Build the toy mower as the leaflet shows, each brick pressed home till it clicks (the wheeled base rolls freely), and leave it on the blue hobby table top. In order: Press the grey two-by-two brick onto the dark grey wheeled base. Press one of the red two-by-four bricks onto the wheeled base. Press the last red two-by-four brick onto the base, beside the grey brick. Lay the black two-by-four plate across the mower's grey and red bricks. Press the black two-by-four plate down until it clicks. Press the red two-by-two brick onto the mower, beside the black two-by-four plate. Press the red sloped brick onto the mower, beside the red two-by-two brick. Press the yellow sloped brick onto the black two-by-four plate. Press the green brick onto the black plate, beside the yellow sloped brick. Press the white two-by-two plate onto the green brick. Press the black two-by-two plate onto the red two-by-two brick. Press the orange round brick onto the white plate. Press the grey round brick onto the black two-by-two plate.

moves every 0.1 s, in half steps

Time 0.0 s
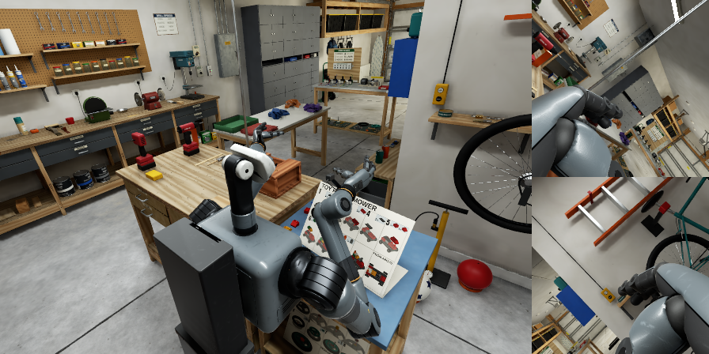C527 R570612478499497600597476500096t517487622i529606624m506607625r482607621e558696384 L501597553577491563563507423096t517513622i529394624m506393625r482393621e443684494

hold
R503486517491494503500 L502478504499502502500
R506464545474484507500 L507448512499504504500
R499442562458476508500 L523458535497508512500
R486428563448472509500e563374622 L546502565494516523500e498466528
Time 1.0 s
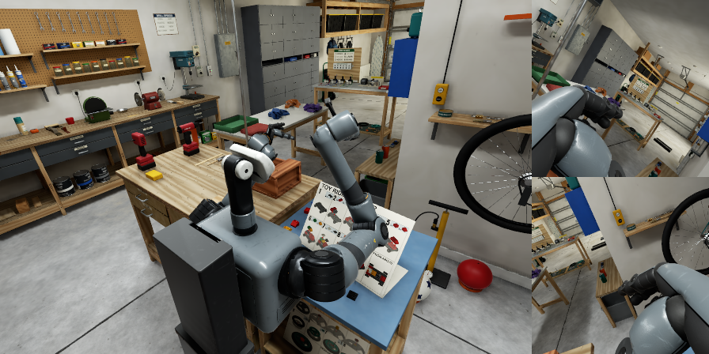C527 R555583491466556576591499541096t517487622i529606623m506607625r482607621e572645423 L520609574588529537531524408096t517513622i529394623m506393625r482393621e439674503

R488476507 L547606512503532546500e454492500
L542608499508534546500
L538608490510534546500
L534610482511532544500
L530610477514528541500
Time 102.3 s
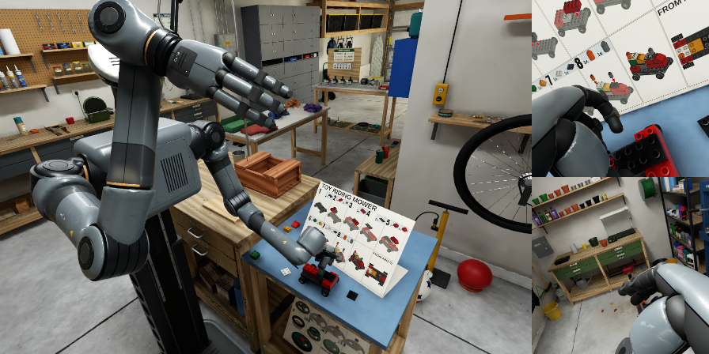C527 R495521360574557534542500409096t517487622i529606623m506607625r482607621e427579343 L541695435497600493449492414025t517483607i527425609m506457575r487459566e462644478

hold
hold
hold
Lt504498502i500497502m500500501
Lt524485505i502482507m500500515r500501507
Lt544464498i504456503m500471544r500491533
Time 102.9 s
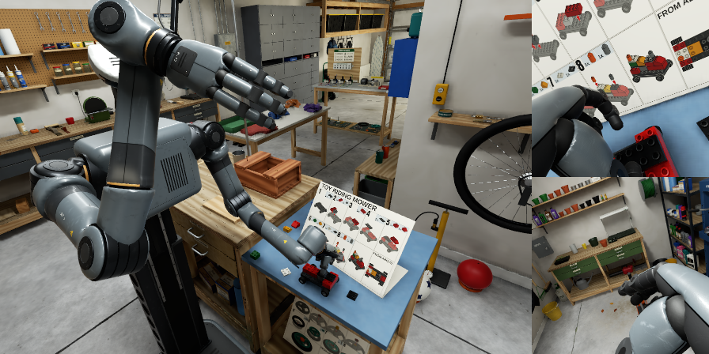C527 R495521360574557534542500409096t517487622i529606623m506607625r482607621e427579343 L541694435497600493449492414023t533475612i528413615m506457586r487461572e462644477

Lt546445482i505446491m500419542r497450552
Lt523436467i505455481m500400512r492407529
Lt499449468m500426485r492408494
Lt487470481i501491492
Lt491491496i500501501m500494494
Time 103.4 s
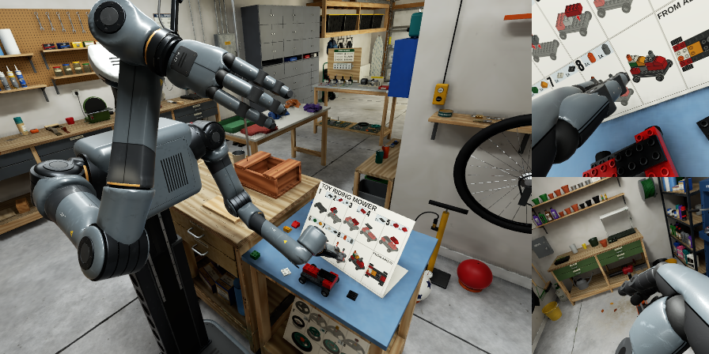C527 R495521360574557534542500409096t517487622i529606623m506607625r482607621e427579343 L541694435497600493449492414028t564401576i533358598m506353608r478359600e462644477

Lt495505506i497523519m500520512r500504503
Lt492520512i494555530m500566515r505548521
Lt483533510i492578522m500594483r508589502
Lt471542502i493570506m500575458r507587463
Lt471537494i496541496m500534459r504550453
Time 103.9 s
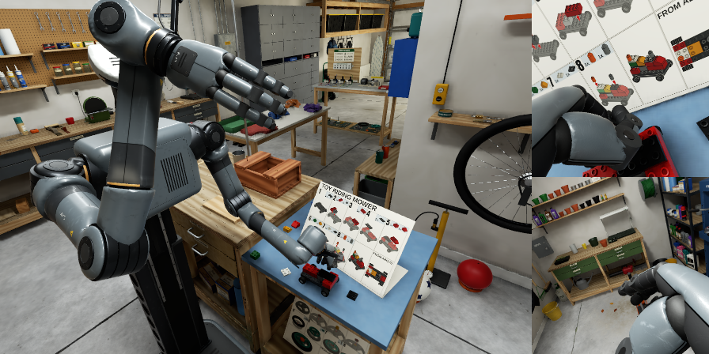C527 R495521360574557534542500409096t517487622i529606623m506607625r482607621e427579343 L541694435497600493449492414000t539438587i524444627m506453589r487455588e462644477

Lt480524493
Lt488511496i500503499m500502493r500502491
Lt492504496i500495502m500500495r500501494
L500500500501500498500t493503496m500500496r500500495
L498500499505500496500t493504495
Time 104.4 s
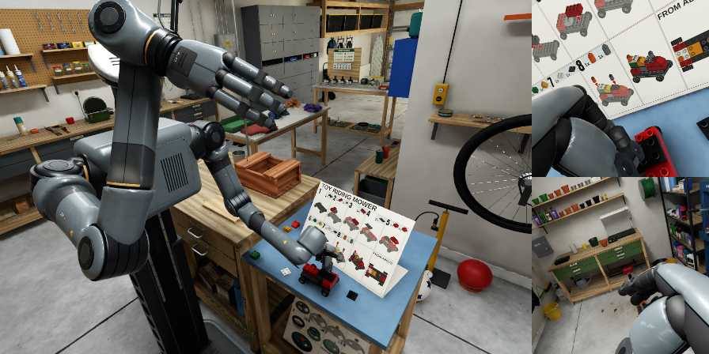C527 R495521360574557534542500409096t517487622i529606623m506607625r482607621e427579343 L541694435497600493449493414000t534454586i523464619m506456575r487460568e462644477

L498500499509500494500t493504496i501490503
L498500499510500492500t494505496
L498502499509500494500t494505496i501488505
L498502499509500494500i501487505
L498502499509500494500t495504496i501486506
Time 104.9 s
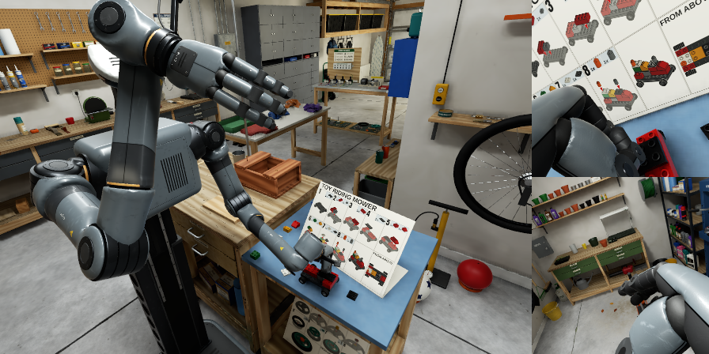C527 R495521360574557534542500409096t517487622i529606623m506607625r482607621e427579343 L541695435504600502449504414000t535456585i522465618m506456575r487460567e463644476

L498502499509498494500t495505496
L498502499509500494500
L498502499510500492500t496505496i501485506
L500502500510500492500t496505497
L499500497509500494500t496505496e508498498
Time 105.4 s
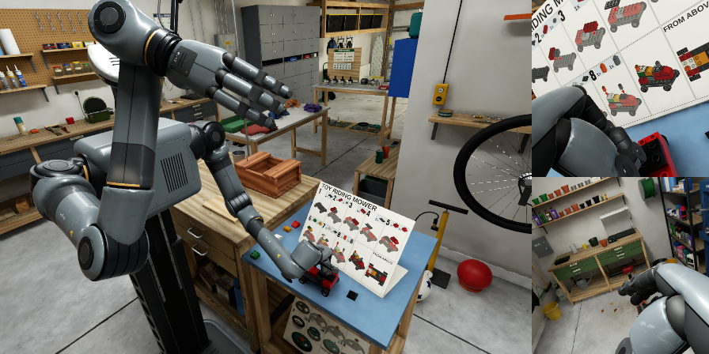C527 R495521360574557534542500409096t517487622i529606623m506607625r482607621e427579343 L541695435510599511450514414000t535457585i522465618m506456575r487460567e463644475

L498502499509500494500
L498502499509500494500
L498502499506500494500
hold
hold
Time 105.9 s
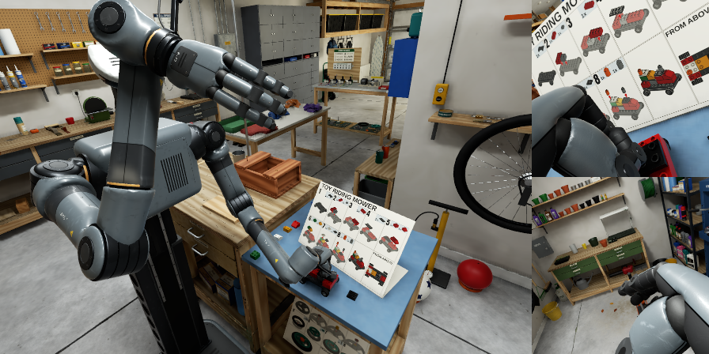C527 R495521360574557534542500409096t517487622i529606623m506607625r482607621e427579343 L541696435514598516451521415000t535457585i522465618m506456575r487460567e464644474

hold
Lt496505496
Lt496504496i501485506
Lt496503497i501487505
Lt498503498
Li501493502
Lt499503498
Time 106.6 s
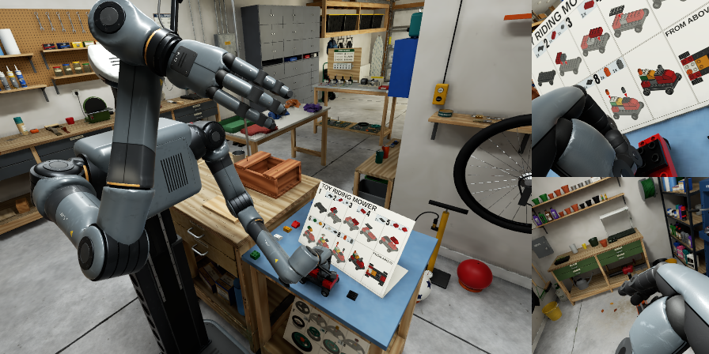C527 R495521360574557534542500409096t517487622i529606623m506607625r482607621e427579343 L541696435514598516451521415000t531460581i523453624m506456575r487460567e464644474

Lt498502498
Lt498500498i500497501
Lt498500498i500498501
Lt498499499
Lt498499499i500499500
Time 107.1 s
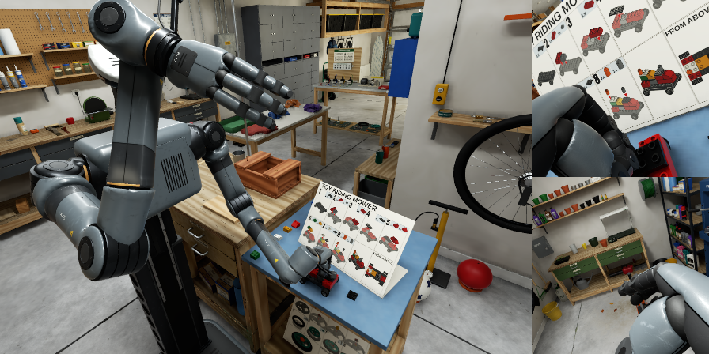C527 R495521360574557534542500409096t517487622i529606623m506607625r482607621e427579343 L541696435514598516451521415000t529459582i524451625m506456575r487460567e464644474

Lt498498499i500501500
Lt498498499
Lt497499499i500501500
Lt497499499
L500504500
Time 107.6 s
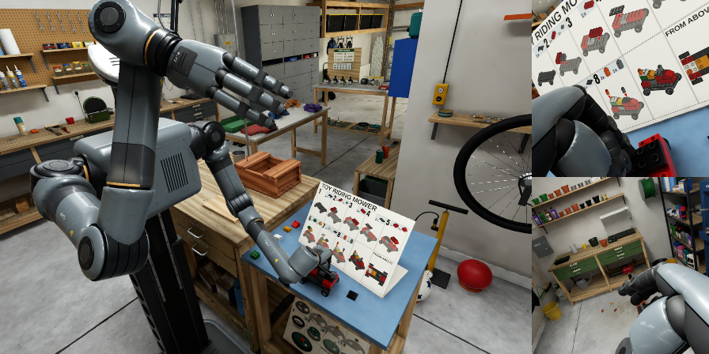C527 R495521360574557534542500409096t517487622i529606623m506607625r482607621e427579343 L541696435514598516451521415000t524457581i524452624m506456575r487460567e464644474

L500508500t499499499i500501500
L500510500
L500510500
L500510500
L499514502i500501500
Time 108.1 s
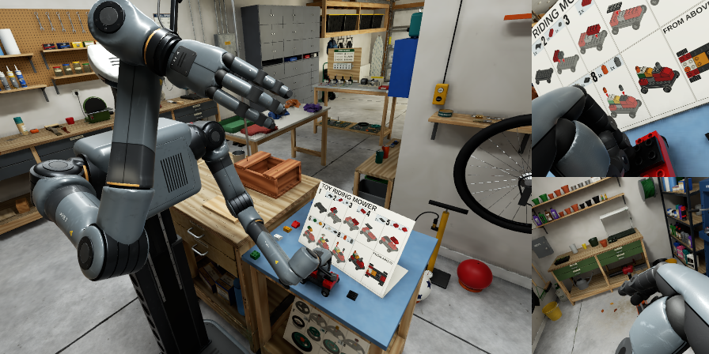C527 R495520360574557534542500409096t517487622i529606623m506607625r482607621e427579343 L541697434514598516451521415000t524456581i523453624m506456575r487460567e464644474

L499520502
L499524502501500503500
L499526502
L499530502t500499500i500501500
L498532503
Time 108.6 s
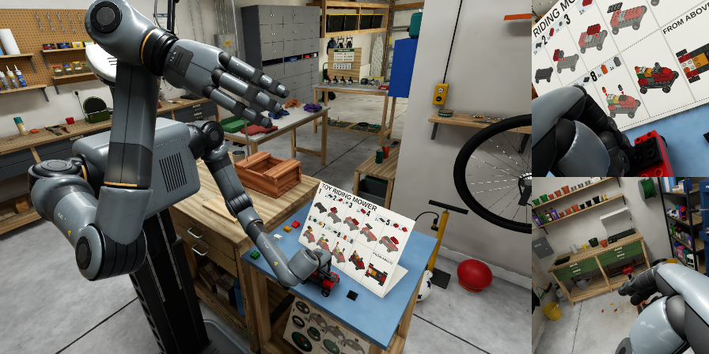C527 R494520360575557534542500409096t517487622i529606623m506607625r482607621e427579343 L541698434516597516452522415000t524456581i524452624m506456575r487460567e465643473

hold
Li500502499
Li500503499
hold
L498534503i500503499
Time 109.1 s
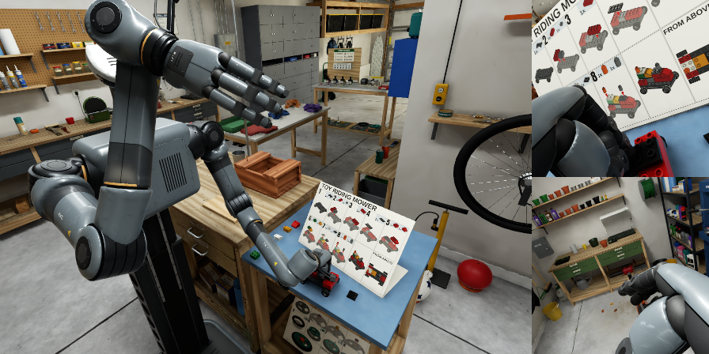C527 R494520360575557534542500409096t517487622i529606623m506607625r482607621e427579343 L541698434517597516452522415000t524456581i524452624m506456575r487460567e465644473

L498538503i500503499
L497542505
hold
Li500503499
hold
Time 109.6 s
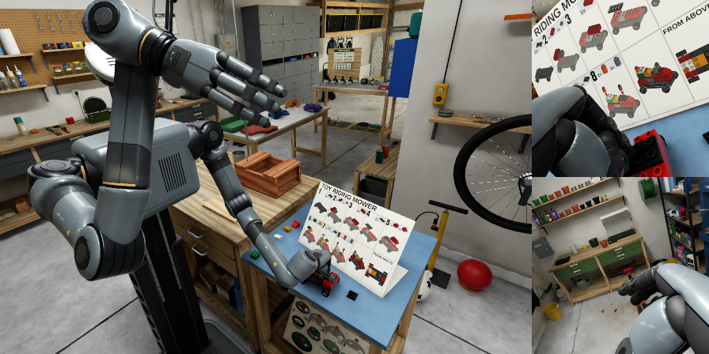C527 R493520360575557534542500409096t517487622i529606623m506607625r482607621e427579343 L541698434517597516452523415000t524456581i524452624m506456575r487460567e465643473

hold
L498538506i500504499
L498530506
L498522506
L499514504i500504498
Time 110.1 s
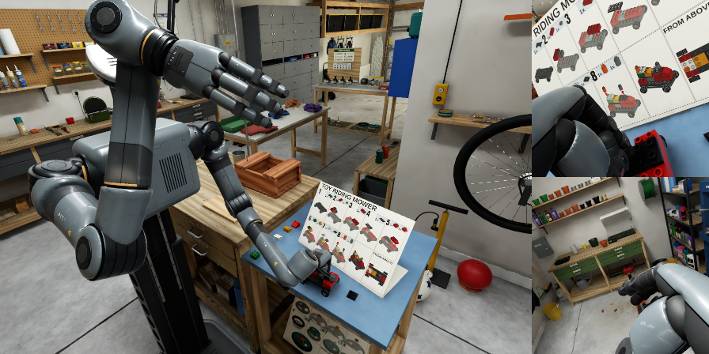C527 R494520360575557534542500409096t517487622i529606623m506607625r482607621e427579343 L541698434516597516452522415000t524456581i523453624m506456575r487460567e464644473

L498504503i500504498
L497498501i500505498
L498490499
L500474500i500500501
L499470502
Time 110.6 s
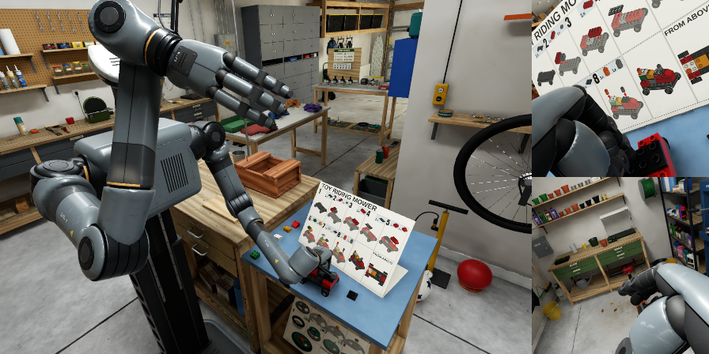C527 R495520360574557534542500409096t517487622i529606623m506607625r482607621e427578343 L541695434514598516451521415000t524456581i523454624m506456575r487460567e464644474

L499480502i500498501
hold
L502500501
hold
L502494501
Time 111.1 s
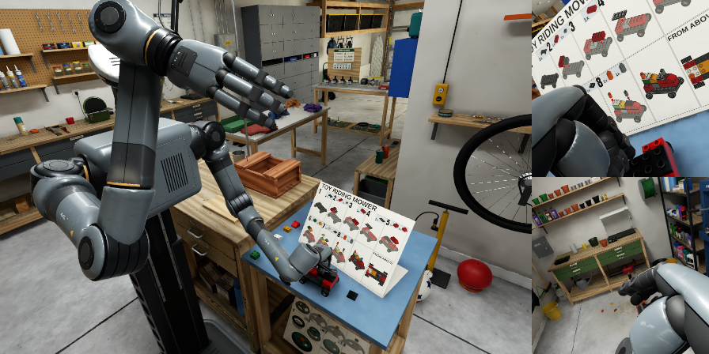C527 R495521360574557534542500409096t517487622i529606623m506607625r482607621e427578343 L541693435513598516451521415000t524456581i524452624m506456575r487460567e464644474

L509466504500508500500
L522436507501518503500e519494532
L539414514500536507500
L553404521500552510500
L562402530501558513500
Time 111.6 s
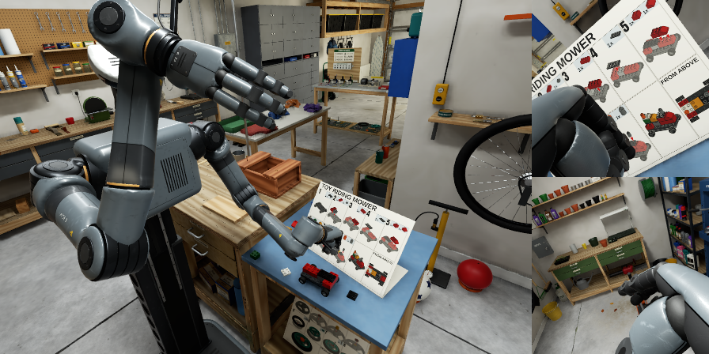C527 R495521360574557534542500409096t517487622i529606623m506607625r482607621e427579343 L550673438513598513427518434000t524456581i524452624m506456575r487460567e469642485

L564404534501558513500
L564404538500560514500e539462575
L560406543498560513500e537456573
L559408549497560512500
L554410556497560512500
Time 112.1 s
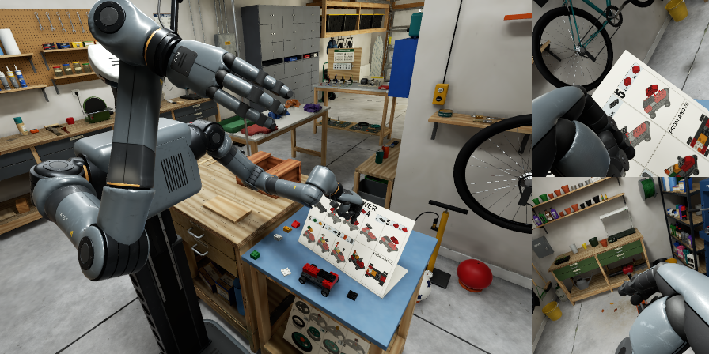C527 R495521360574557534542500409096t517487622i529606623m506607625r482607621e427579343 L567648450506600507402507483000t524456581i524452624m506456575r487460567e479632503

L547410563498560511500
L540414570498560511500
L533416580496560509500
L527418588496558509500
L520424596496558507500
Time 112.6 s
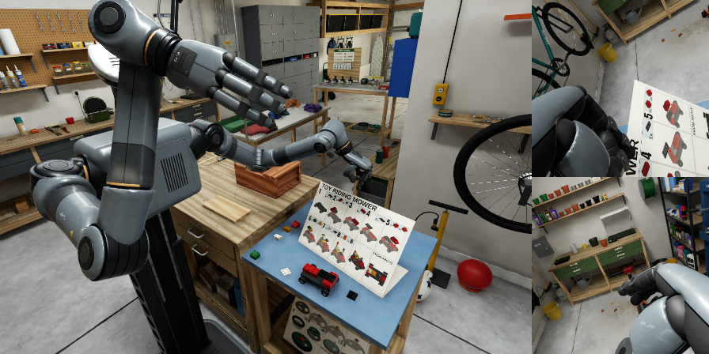C527 R495521360574557534542500409096t517487622i529606623m506607625r482607621e427579343 L576625471500600503407499537000t524456581i524452624m506456575r487460567e483619518

L514430601497558505500
L507442608497558505500
L503452613498556503500
L504468619496552502500
L506486620497548501500
